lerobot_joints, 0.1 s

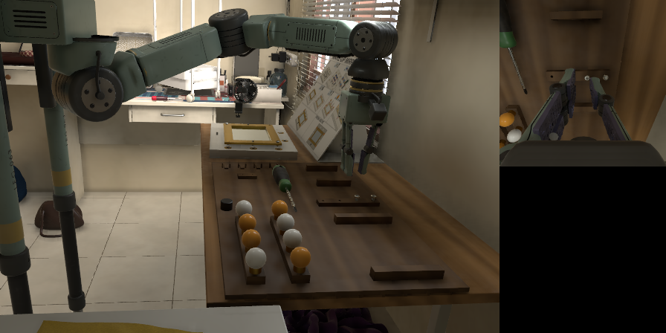R joints -38 110 92 88 70 90 39, 773 -73 91, -1 0 -100, 100 3 -1, 20. Torso joints 591. Base. Camera 492 -881 366, 7 94 -33, 100 -6 5
{"j1.pos": -37.7, "j2.pos": 109.6, "j3.pos": 91.5, "j4.pos": 87.7, "j5.pos": 70.2, "j6.pos": 89.6, "j7.pos": 38.6, "grip.pos": 17, "t1.pos": 591.4, "forward.pos": 0.0, "left.pos": 0.0, "turn_left.pos": 0.0}

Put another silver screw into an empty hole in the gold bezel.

{"j1.pos": -35.4, "j2.pos": 108.1, "j3.pos": 93.5, "j4.pos": 86.1, "j5.pos": 71.9, "j6.pos": 87.8, "j7.pos": 36.4, "grip.pos": 17, "t1.pos": 591.4, "forward.pos": -0.2, "left.pos": 0.0, "turn_left.pos": 0.0}
